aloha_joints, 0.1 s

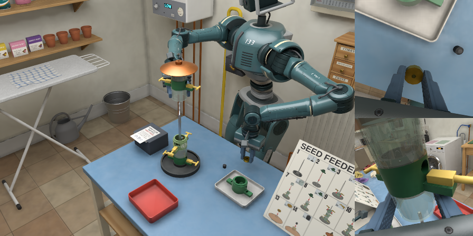R joints 93 -2 -92 65 -45 12 -41, 547 269 1238, 25 95 -17, 97 -26 0, 57. L joints 107 93 -127 124 -102 74 63, 304 400 951, -1 0 -100, 50 -87 0, 27. Torso joints 484. Base. Camera 911 1218 1788, -29 -79 -54, -93 36 -2
[1.870, 1.617, -2.223, 2.159, -1.779, 1.295, 1.100, 0.24, 1.631, -0.037, -1.613, 1.137, -0.790, 0.209, -0.718, 0.51, 0.484, 0.000, 0.000, 0.000]

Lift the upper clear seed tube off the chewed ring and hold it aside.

[1.784, 1.574, -2.266, 2.119, -1.833, 1.173, 1.018, 0.17, 1.628, -0.037, -1.610, 1.138, -0.790, 0.208, -0.722, 0.44, 0.484, 0.000, 0.000, 0.000]
